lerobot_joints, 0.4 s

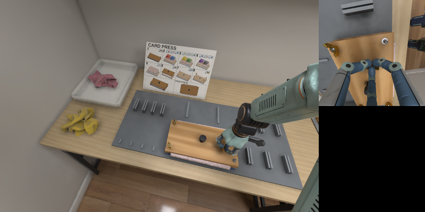R joints 0 22 127 0 24 -142, 369 -3 98, -1 0 -100, -79 62 1, 7, tips 0 -9 145, 9 5 145, -13 7 146. Torso joints 293. Base. Camera 44 228 738, 60 14 -79, 23 -97 0
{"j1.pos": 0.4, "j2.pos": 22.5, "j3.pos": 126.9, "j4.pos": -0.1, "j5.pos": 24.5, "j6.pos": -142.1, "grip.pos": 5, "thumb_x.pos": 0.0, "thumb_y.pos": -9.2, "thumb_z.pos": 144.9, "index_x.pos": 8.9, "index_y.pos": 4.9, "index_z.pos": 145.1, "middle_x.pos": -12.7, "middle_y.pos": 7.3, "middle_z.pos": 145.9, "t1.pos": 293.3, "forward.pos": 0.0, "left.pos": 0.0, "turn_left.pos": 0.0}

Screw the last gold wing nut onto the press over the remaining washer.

{"j1.pos": -0.3, "j2.pos": 24.4, "j3.pos": 126.3, "j4.pos": -0.2, "j5.pos": 23.0, "j6.pos": -141.3, "grip.pos": 0, "thumb_x.pos": 0.0, "thumb_y.pos": -6.2, "thumb_z.pos": 143.5, "index_x.pos": 3.5, "index_y.pos": 2.7, "index_z.pos": 143.0, "middle_x.pos": -4.9, "middle_y.pos": 3.6, "middle_z.pos": 141.4, "t1.pos": 293.4, "forward.pos": 0.0, "left.pos": 0.0, "turn_left.pos": 0.0}
